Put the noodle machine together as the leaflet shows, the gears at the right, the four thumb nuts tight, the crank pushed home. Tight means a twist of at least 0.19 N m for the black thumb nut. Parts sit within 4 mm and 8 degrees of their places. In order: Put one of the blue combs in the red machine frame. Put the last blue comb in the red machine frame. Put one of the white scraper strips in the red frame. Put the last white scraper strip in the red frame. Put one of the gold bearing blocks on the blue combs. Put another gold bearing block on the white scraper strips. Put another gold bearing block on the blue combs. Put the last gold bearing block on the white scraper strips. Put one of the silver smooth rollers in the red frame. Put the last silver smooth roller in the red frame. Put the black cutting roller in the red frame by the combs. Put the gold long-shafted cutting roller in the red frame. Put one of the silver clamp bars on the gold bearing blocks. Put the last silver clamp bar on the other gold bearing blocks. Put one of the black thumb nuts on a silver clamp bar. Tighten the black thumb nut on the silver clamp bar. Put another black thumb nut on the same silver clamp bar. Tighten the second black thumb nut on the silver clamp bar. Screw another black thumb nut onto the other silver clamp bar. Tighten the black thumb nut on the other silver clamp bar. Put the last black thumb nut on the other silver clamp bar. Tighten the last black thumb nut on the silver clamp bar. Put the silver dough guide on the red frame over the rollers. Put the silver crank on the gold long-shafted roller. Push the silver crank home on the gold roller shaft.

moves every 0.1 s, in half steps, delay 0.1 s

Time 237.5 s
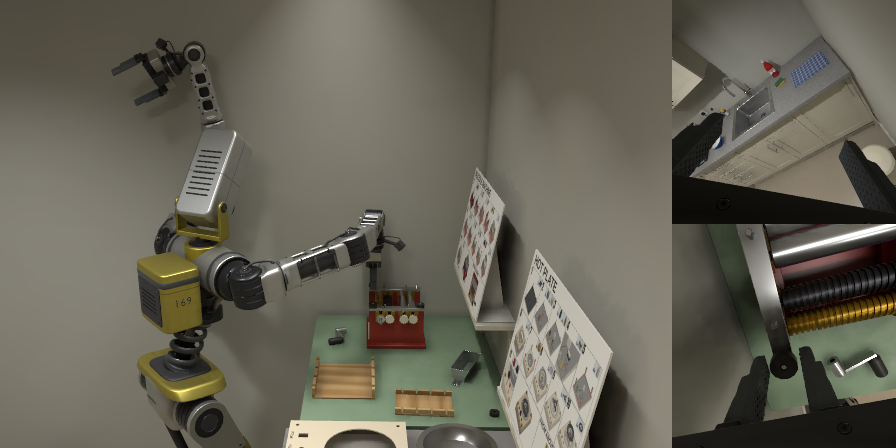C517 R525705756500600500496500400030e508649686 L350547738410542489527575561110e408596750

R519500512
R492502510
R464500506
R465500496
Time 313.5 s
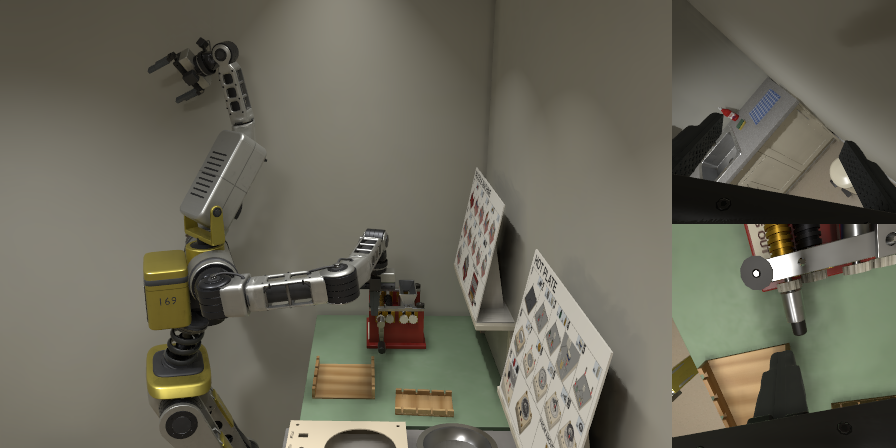C517 R525705700500600499600500496000e500654633 L374547753413542525549575545110e431596742

R512538504
R504520502
R500508500
hold
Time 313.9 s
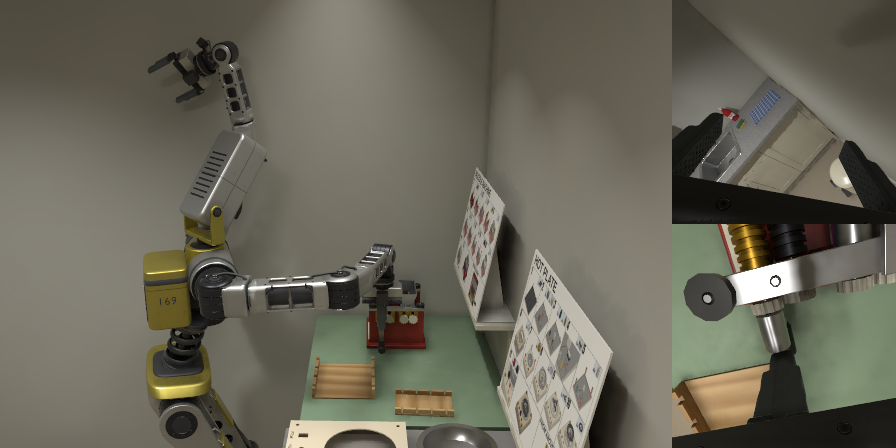C517 R529715701500600498600500496000e500658635 L374547753413542525549575545110e431596742

hold
hold
R501500502
R500500504
R500500507
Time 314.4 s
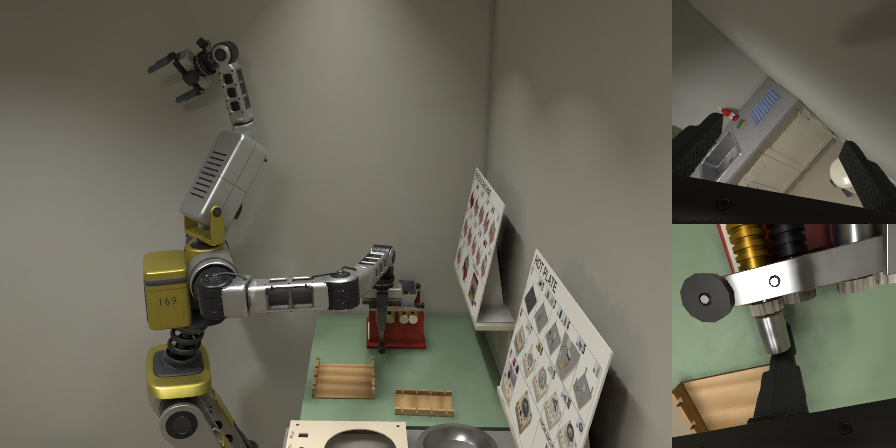C517 R529715701501600499600499496000e500658635 L374547753413542525549575545110e431596742

R500500507
R500500507
R500500507
R501500506
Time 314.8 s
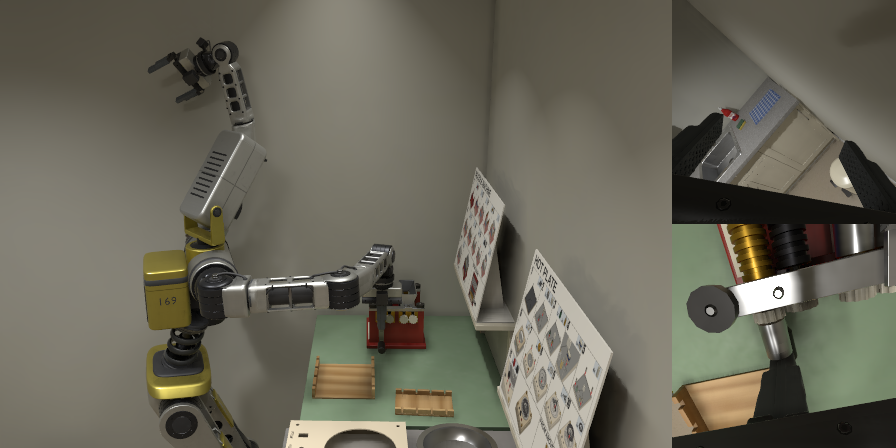C517 R529715703501600499600499496000e500658636 L374547753413542525549575545110e431596742

R500500504
R499500503
hold
hold
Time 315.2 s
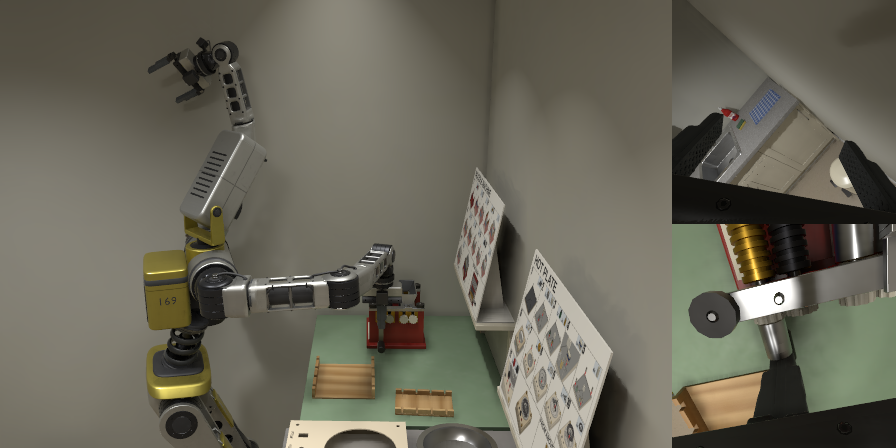C517 R529715703501600499600499496000e500658637 L374547753413542525549575545110e431596742

hold
hold
R499500503
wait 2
R499498498
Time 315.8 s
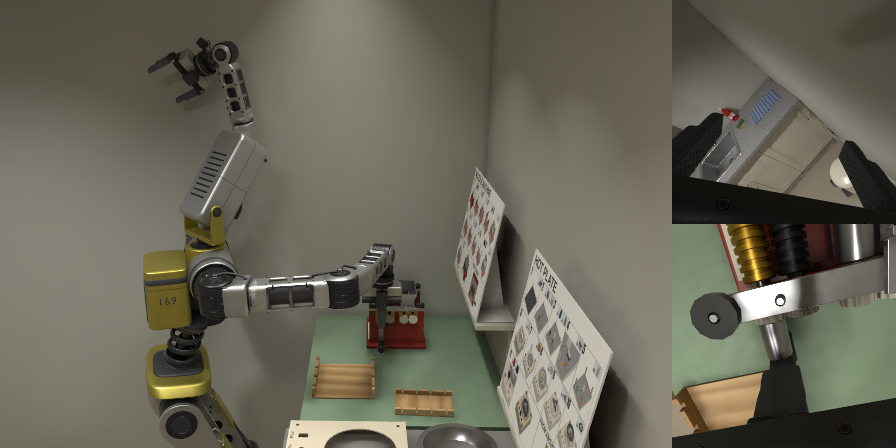C517 R529715703501600499600499496000e500658638 L374547753413542525549575545110e431596742

R499496494
R499486487
R497474483500500500514
R491460485500500500508
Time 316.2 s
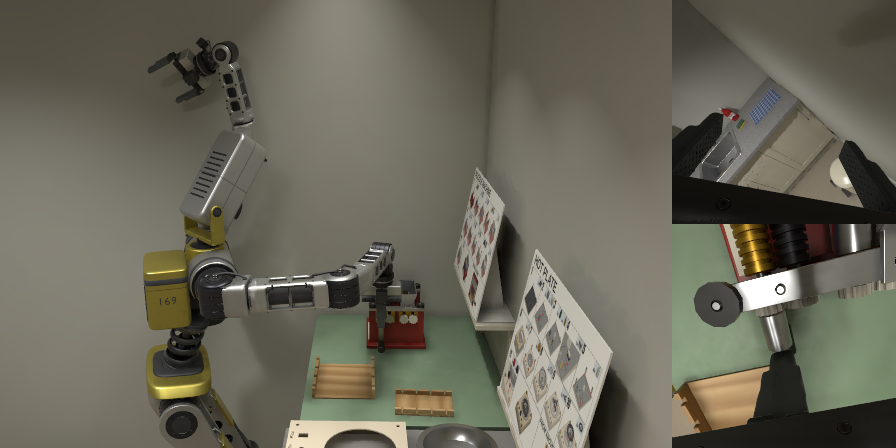C517 R528713702501600499600499496000e500658636 L374547753413542525549575545110e431596742

R480448486500500500529
R464436487e495460480
R450426486500500500536
R443422483
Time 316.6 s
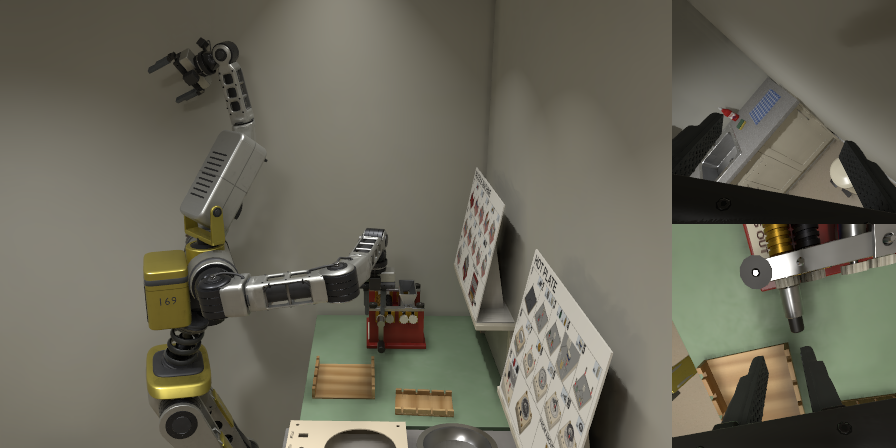C517 R522700699501600499600499496047e499652631 L374547753413542525548575545110e431596742

R442428486499500503510
R456446489
R473466493
R486484497
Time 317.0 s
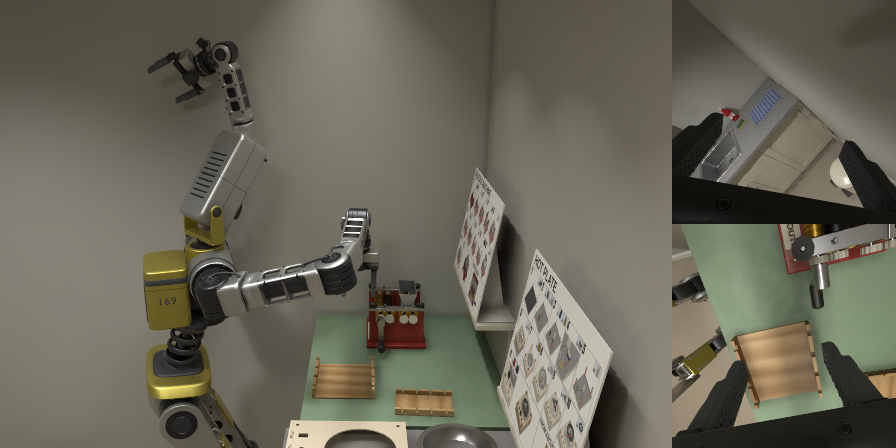C517 R511686696501600499600499496070e497644627 L374547753413542525549575545110e431596742

hold
hold
hold
hold
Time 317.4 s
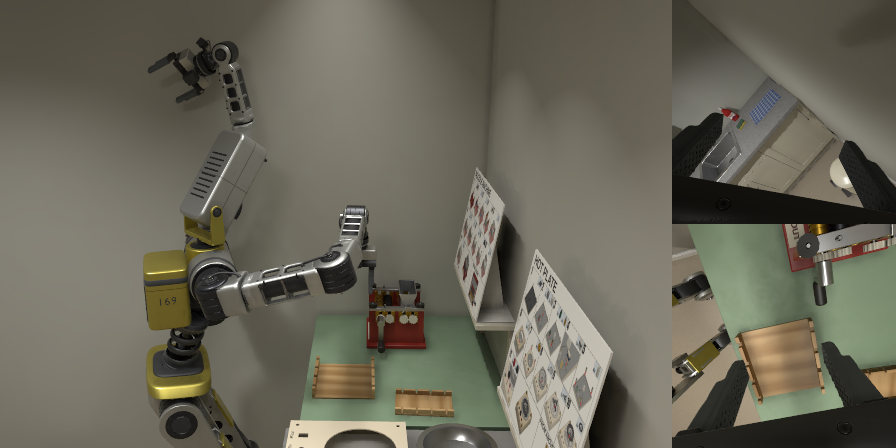C517 R510685696500600499600500496070e497643626 L374547753413542525549575545110e431596742

hold
hold
hold
hold
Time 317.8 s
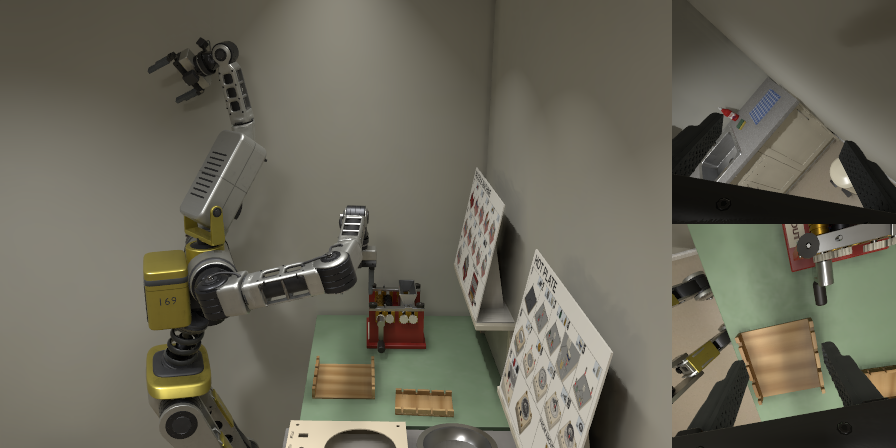C517 R510685696500600499600500496070e497643626 L374547753413542525549575545110e431596742

hold
hold
hold
hold
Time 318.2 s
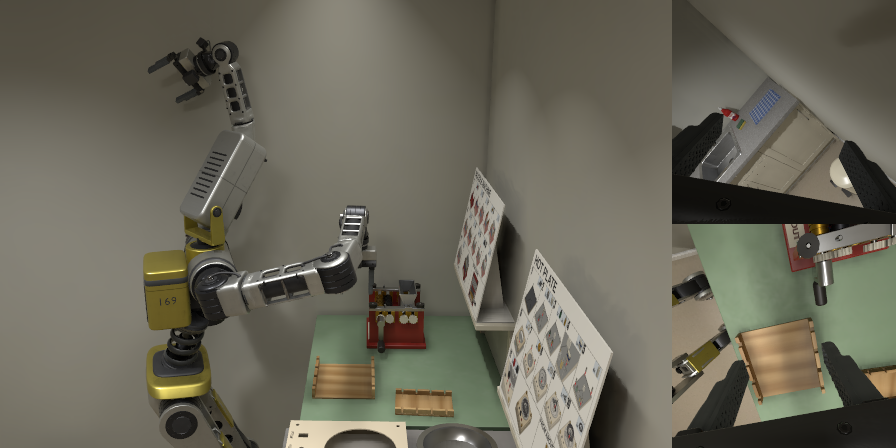C517 R510685696500600499600500496070e497643626 L374547753413542525549575545110e431596742

done
